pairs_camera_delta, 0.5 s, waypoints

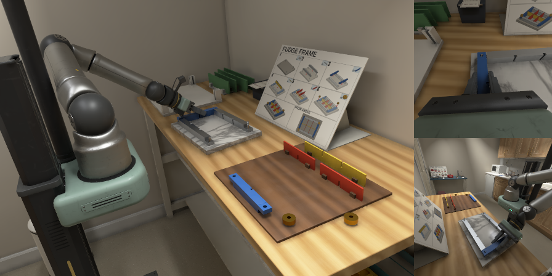R -24 -109 1366, 78 31 54, 46 29 -84, 24. Camera 513, -12 -90 -42

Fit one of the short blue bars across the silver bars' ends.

position x=+0 y=+3 z=+1 rotation rx=+1.8 ry=-0.3 rz=+0.3 grip=-24
